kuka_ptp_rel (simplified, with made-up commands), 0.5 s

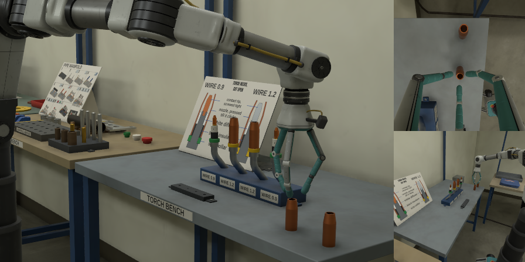R joints 74 89 -92 66 -83 73 16, 387 -702 97, 0 0 -100, -77 64 0, 37, tips 0 -25 200, 21 13 200, -22 12 199. Torso joints 435. Base. Camera -817 -1569 482, 70 69 -17, 70 -71 1

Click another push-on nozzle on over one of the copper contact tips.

PTP_REL {A1 -4.92, A2 -2.41, A3 -2.53, A4 -2.64, A5 3.65, A6 -6.63, A7 -1.40}
GRIP(37.3)
